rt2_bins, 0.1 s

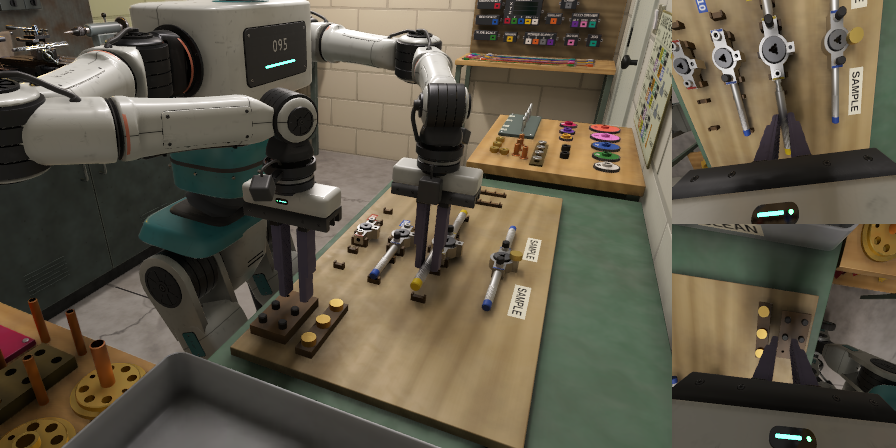R 333 -275 74, 0 1 -100, -100 -1 0, 23. L 480 -94 65, -1 1 -100, 100 2 -1, 15. Base. Camera 656 -789 483, -40 80 -45, 89 45 0

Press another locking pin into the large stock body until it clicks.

0 128 127 126 128 128 128 209 128 127 125 128 128 128 239 128 128 128
